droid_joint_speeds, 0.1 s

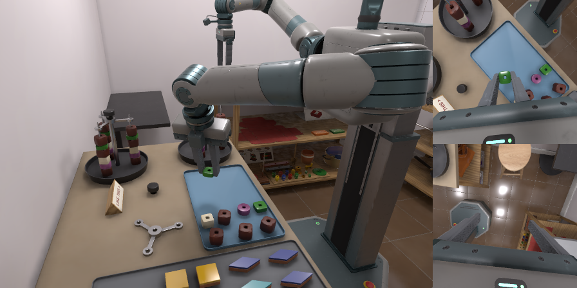R joints -6 114 17 124 -64 85 -142, 408 -444 237, 0 0 -100, 0 -100 0, 128. L joints 102 40 -108 87 -61 78 -82, 631 207 102, -18 -27 -95, -83 55 0, 30. Torso joints 677. Base. Camera 775 837 496, -23 -87 -44, -97 25 1

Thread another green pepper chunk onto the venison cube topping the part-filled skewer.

[0.00, 0.00, 0.00, 0.00, 0.00, 0.00, 0.00, 0.00, 0.17, -0.26, 0.15, -0.01, 0.13, 0.14, 0.28, 0.78, 0.000, 0.000, 0.000, 0.00]
